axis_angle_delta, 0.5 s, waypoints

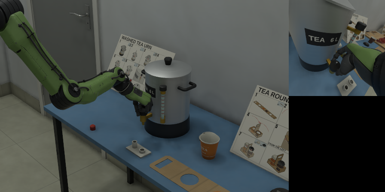R 485 -473 136, 25 7 -97, 28 -96 0, 12, tips 0 28 125, 30 65 126, 6 45 68, -10 42 61. Base. Camera -993 -1206 1026, 80 40 -44, 44 -90 -1

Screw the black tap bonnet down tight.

position: 0.0 0.1 0.0; gripper: 0.4; thumb: 1.9 0.8 -0.3; index: -1.3 -0.9 -0.4; middle: 0.0 0.0 0.0; ring: 0.0 0.0 0.0
base: 0.0 0.0 0.0
